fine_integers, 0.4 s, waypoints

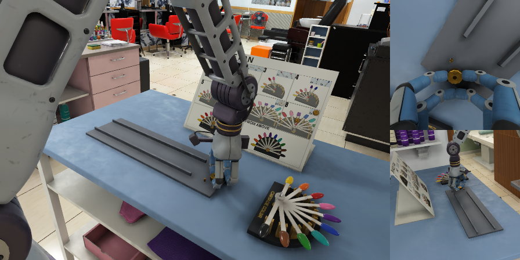R 760 -124 7, 0 0 -100, 81 59 0, 21, tips 18 -18 130, 18 19 130, -18 6 130, -18 -5 130. Base. Camera 267 -325 437, 76 45 -48, 54 -84 6
76014,-12405,676,-14259,-27986,42,2054,1845,-1794,13030,1842,1860,13002,-1842,624,12951,-1842,-546,12971,0,0,0

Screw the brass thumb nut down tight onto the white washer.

76008,-12501,3794,-14135,-28040,-24,611,1845,-1493,12932,1842,1361,12903,-1842,323,12851,-1842,-247,12871,2,0,0
